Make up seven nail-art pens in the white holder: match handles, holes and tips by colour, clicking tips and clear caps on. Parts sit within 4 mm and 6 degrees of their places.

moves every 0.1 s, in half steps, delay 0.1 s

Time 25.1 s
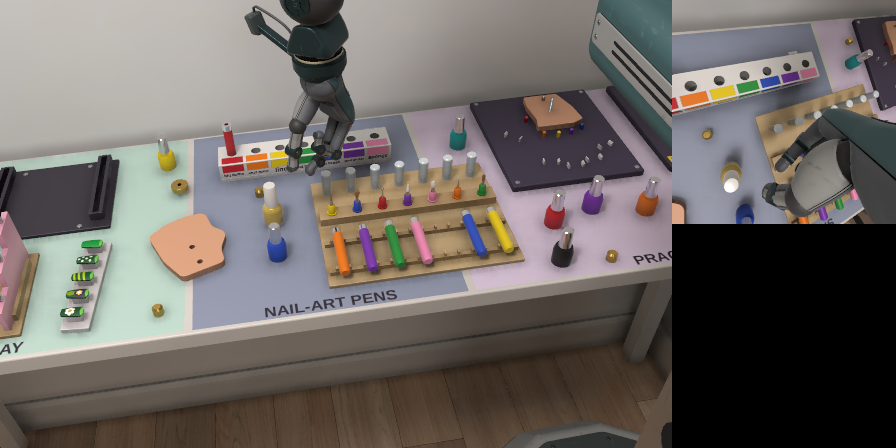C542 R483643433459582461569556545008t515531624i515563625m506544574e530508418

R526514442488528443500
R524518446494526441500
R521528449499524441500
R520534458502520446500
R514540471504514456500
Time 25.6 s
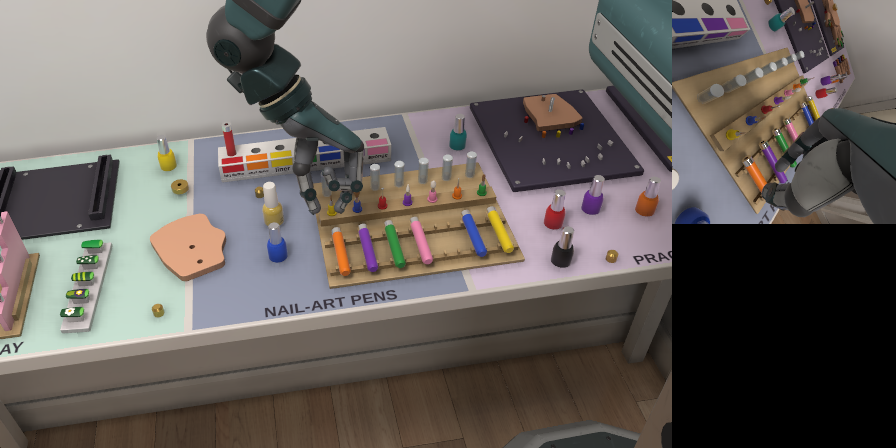C542 R490648418495592462597514522008t515531624i515563625m506544574e523526411

R507538486504510471500
R505524497502506484500
R503510501
hold
hold
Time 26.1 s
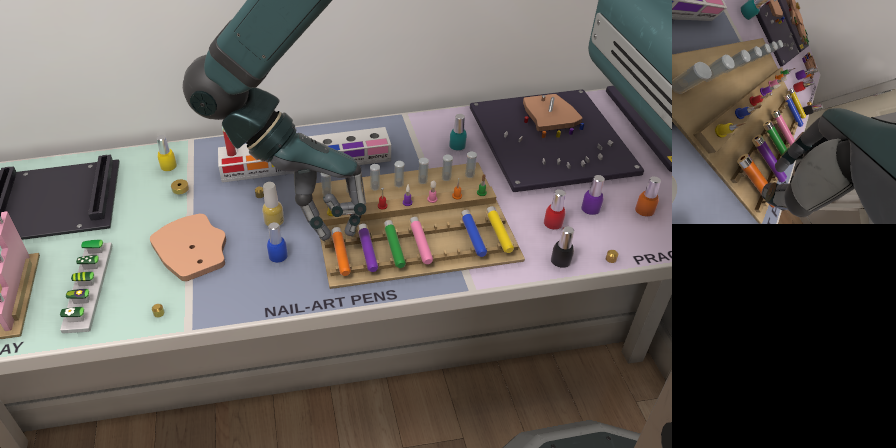C542 R493655415511593464599495515008t515531624i515563625m506544574e522546408

R500506500
R500514500500500500500
R502522499
R502526499
R502524499
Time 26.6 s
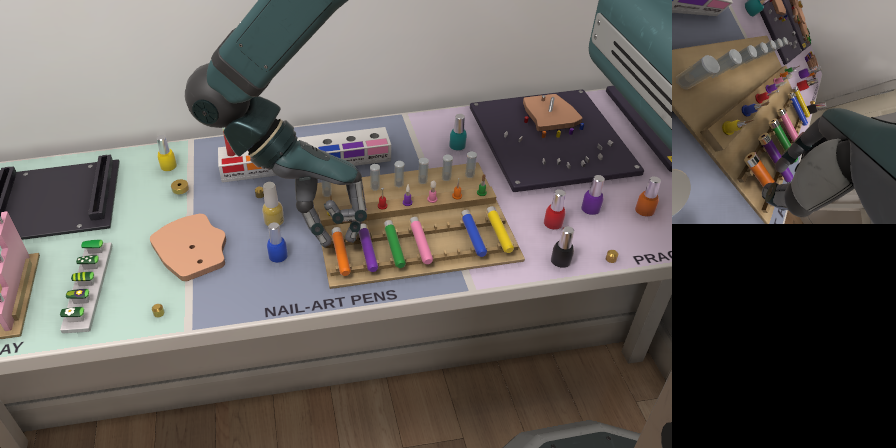C542 R493658415511593464599495515008t515531624i515563625m506544574e523549408

R500518500500500500500
R501510502
hold
hold
hold
Rt500503500i501496500
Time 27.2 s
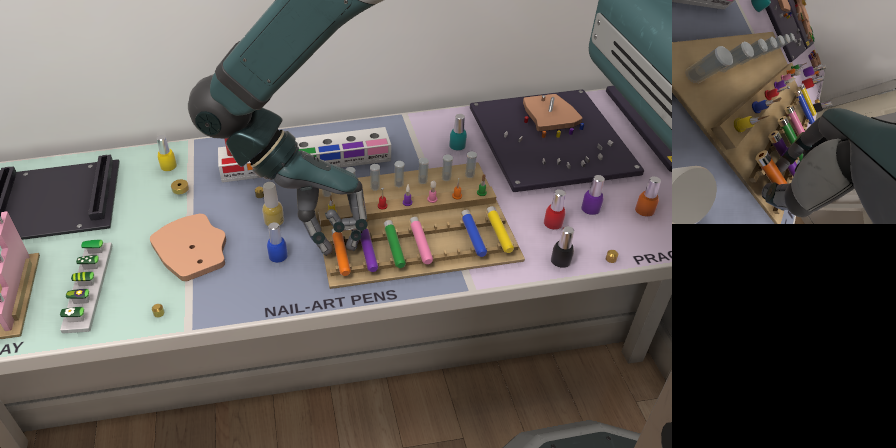C542 R493661415511593464599494515008t515531624i515563625m506544574e524554408

hold
Ri500496500
Rt500503500i500496500
Rt500501500i500497499
Rt501507498i502492497m500500498
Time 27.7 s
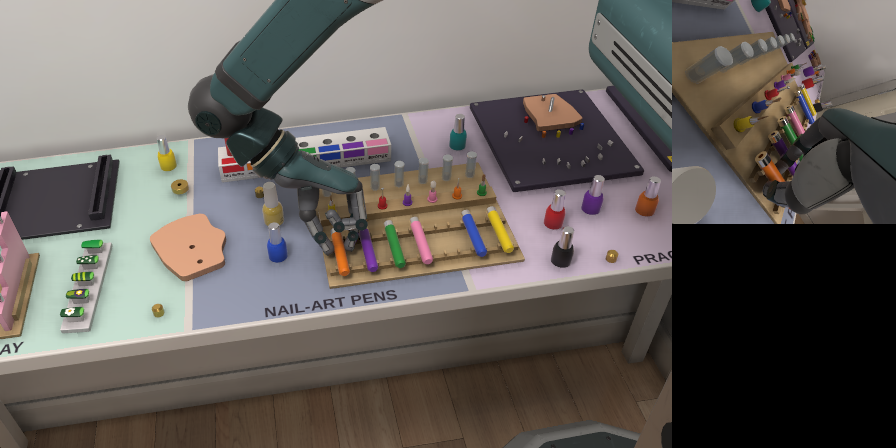C542 R493661415511593464599494515004t515533624i516559626m506544574e524554408

Rt501513496i502487495m500500497
Rt501514495i502486495m500500497
R500498500t501514495i502486495m500500497
R500486500499498506500m500500497
R498470504497496514500m500500497
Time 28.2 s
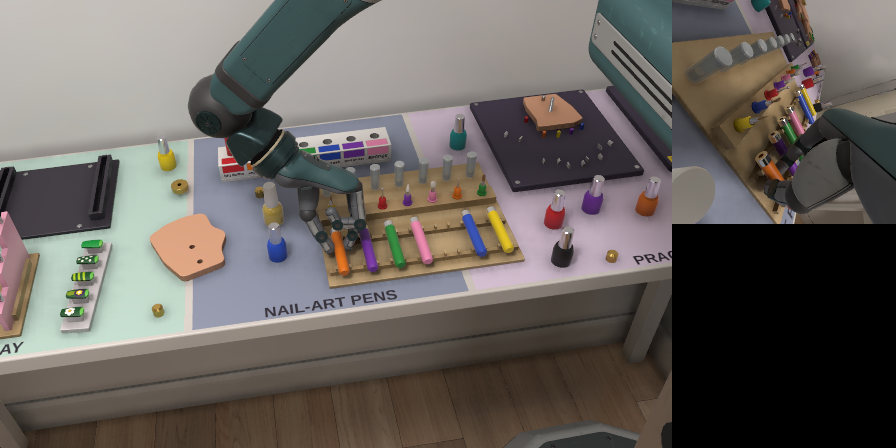C542 R493661415511593464599495515002t515535624i516558625m506544571e523554408

R493462519498492533500m500500497
R488460532498486550500
R481460544501482559500m500500497
R479462551504480560500
R475464553510478558500m500500497
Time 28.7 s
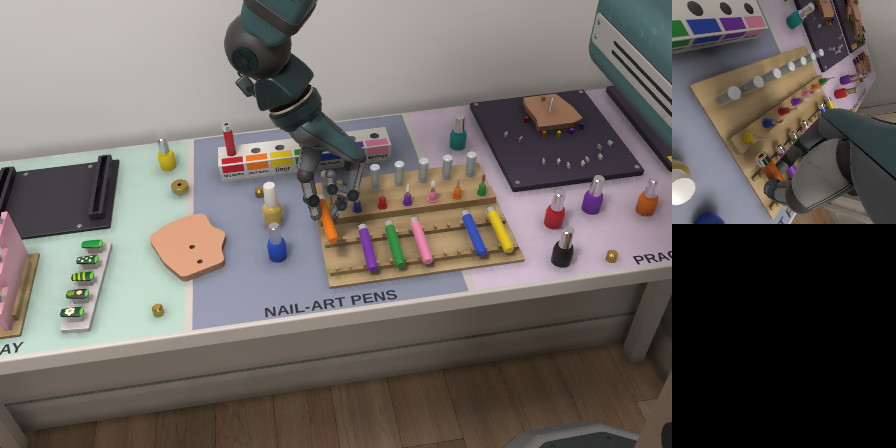C542 R488651423479590462591532527002t515535624i516558625m506544566e524526413

R473466552515476558500
R471470553519474557500m500501497
R470472556525474555500
R470474556529474553500
R470476556534476550500
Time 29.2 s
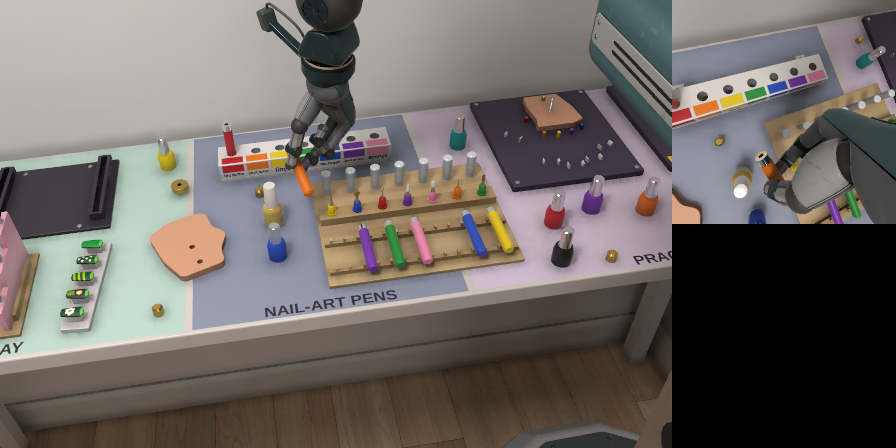C542 R479643438444576467555564553002t515535624i516558625m506545563e531507419

R469480557537476547500
R470484559541476547500
R469488557545478545500
R470492556547480541500
R471498553550482539500
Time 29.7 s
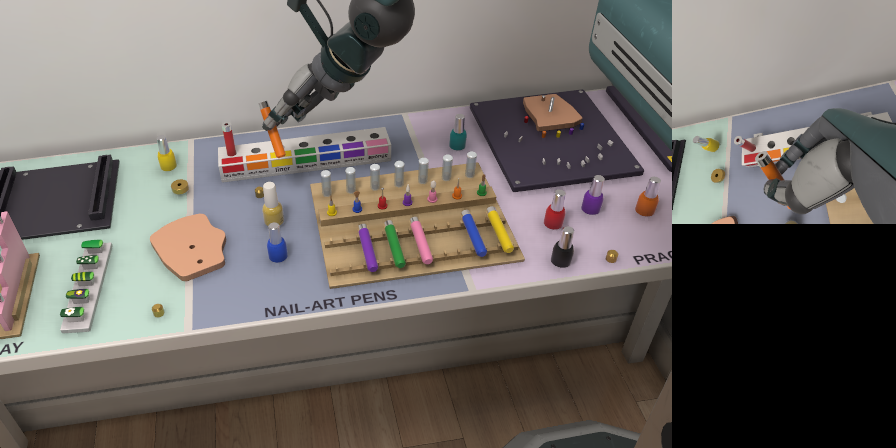C542 R470637453422558476514553584002t515535624i516558625m506545563e534508425

R473506552553484536500
R474520547554486534500
R476534540552488530500
R487544528541494525500
R496548515528496517500
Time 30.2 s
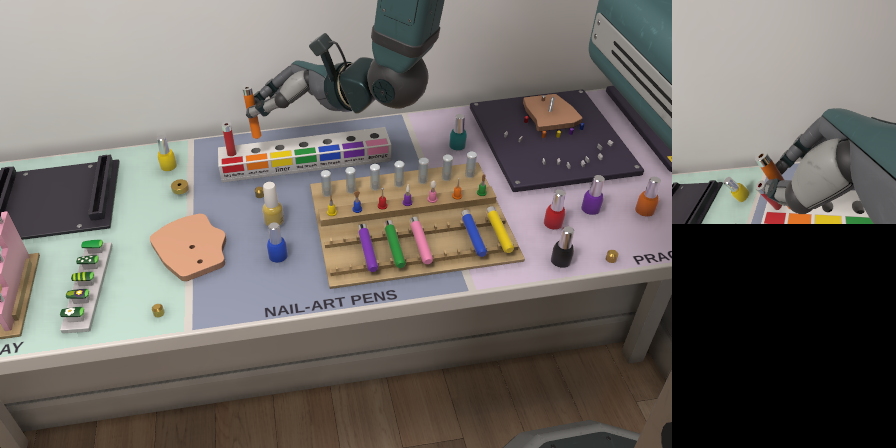C542 R463640465410542488491510599002t515535623i516558625m506545563e532530431

R499534506514498510500
hold
hold
hold
R500508500499500498500
R501516497
